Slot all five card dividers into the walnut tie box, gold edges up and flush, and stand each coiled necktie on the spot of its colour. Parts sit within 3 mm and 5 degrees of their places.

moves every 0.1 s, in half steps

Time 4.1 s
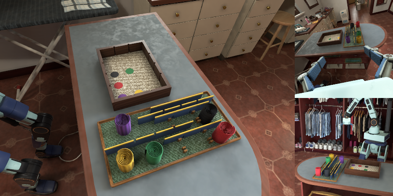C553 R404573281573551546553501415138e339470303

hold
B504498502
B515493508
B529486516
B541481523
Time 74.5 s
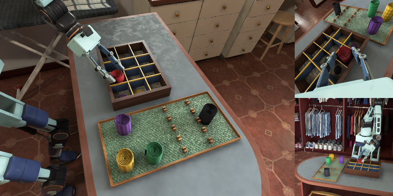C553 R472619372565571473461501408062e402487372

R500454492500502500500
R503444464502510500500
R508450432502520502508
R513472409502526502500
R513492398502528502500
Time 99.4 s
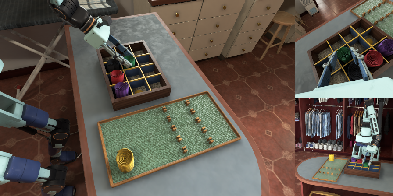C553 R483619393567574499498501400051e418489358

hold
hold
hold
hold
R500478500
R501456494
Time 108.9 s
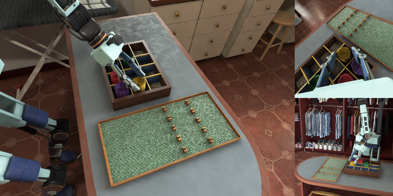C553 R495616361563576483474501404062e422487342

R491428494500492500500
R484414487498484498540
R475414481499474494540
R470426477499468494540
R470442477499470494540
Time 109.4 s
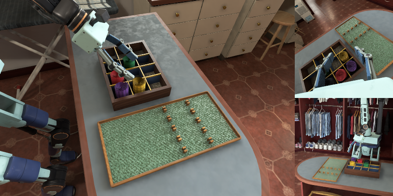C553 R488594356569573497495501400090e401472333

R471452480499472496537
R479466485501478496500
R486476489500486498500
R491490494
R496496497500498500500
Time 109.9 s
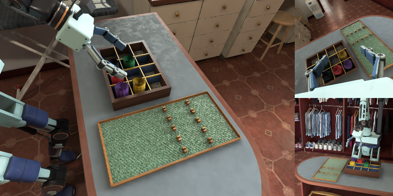C553 R484587353570571507509500400120e387467328

R500500500
hold
hold
hold
hold
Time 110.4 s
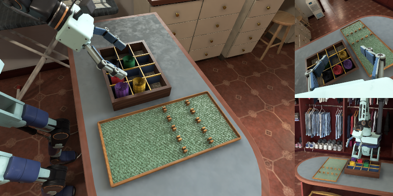C553 R484587353570571507510500400120e387467328

hold
hold
hold
hold
hold
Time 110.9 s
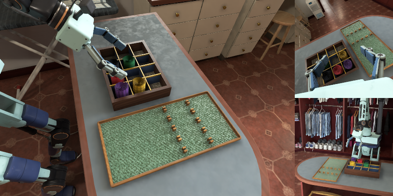C553 R484587353570571507509500400120e387467328

done
